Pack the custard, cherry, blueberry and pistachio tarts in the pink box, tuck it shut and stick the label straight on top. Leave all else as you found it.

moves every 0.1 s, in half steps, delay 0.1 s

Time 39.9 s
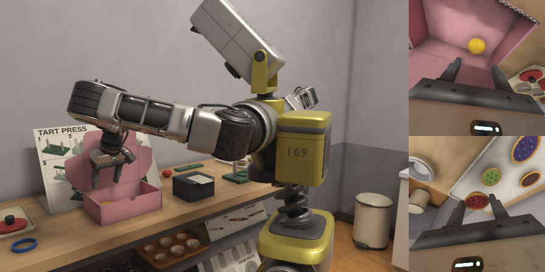C511 R574588651496594534401501487055e606521568 L419586495476594522434500425069e440513412

R403492414499486502500e515484485 L504450404492476489500
R403496414499486502500e506490494 L505452403493474492500
R403498414497484501500 L501456401494470490500
R402498413497484501500 L496458402493466487500
R402500413498484499500 L487464407494458486500
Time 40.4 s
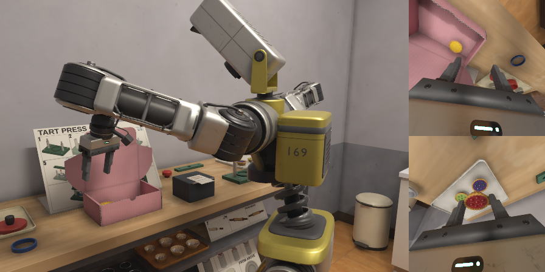C511 R548586628492594532403500474055e607519567 L419573469480597512455501411069e444507391

R403500414498484499500 L479472416496452486500
R404498412497484501500 L476478423498450487500
R405498410497484501500 L475480428498450487500e516496466
R410498406498484499500 L474480429500450487500
R416498403500484500500 L473480431500450487500
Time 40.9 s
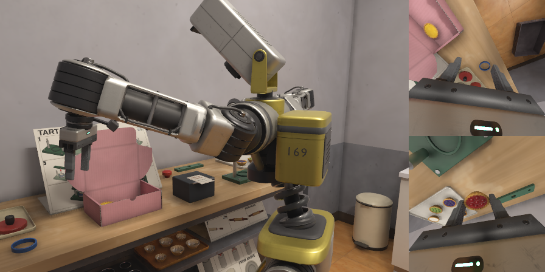C511 R525585607488595530408500461055e601525572 L414566450488599503493502400069e448507381

R422498396499484502500 L474482434498452487500
R426500392499482502500 L477482438497456489500
R429502391500482500500 L481486451499464490500
R430502390500482500500e402558518 L486492463499474493500
R430500390500482500500e392556510 L493496480499486497500
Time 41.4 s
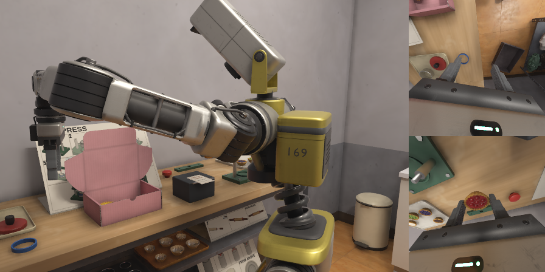C511 R504585579483595528415500447055e583541580 L408561433499600500534501406069e451509374

R432500391500482500500e384550501
R432502391499482502500e379542489
R426500392499482502500e378510486
R419500397500484500500e373476482
R413502405500488500500e373464470
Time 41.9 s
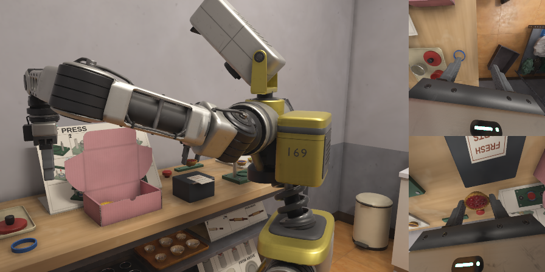C511 R482585546478594524426500433055e544550578 L407560430500600500540500408069e451509374

R406504413500490500500e383476460
R400504421499492502500
R394504427499492502500
R392504430499494502500
R395504434499494502500
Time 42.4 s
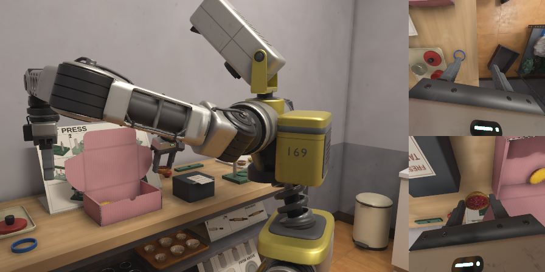C511 R459586526476594523431500428055e519547566 L407560430500600500540500408069e451509374

R402506438499494502500
R424504452
R446502466499498502500
R472502485499498502500
hold
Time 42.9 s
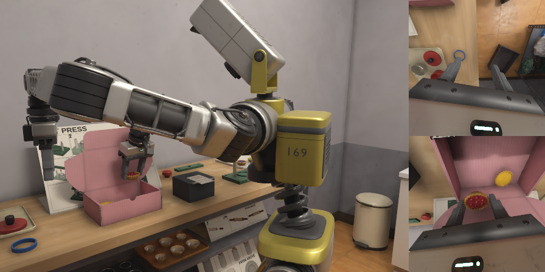C511 R435587511475594523434501425055e501544547 L407560430500600500540500408069e451509374

R499500502
hold
R500504500
R498520504
R493540508
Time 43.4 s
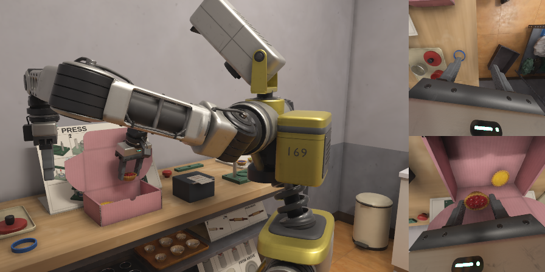C511 R435587511474594522434500425055e501544547 L407560430500600500540500408069e451509374

R493560508
R498572504
R500568500e507538495
R500558500
R500542500
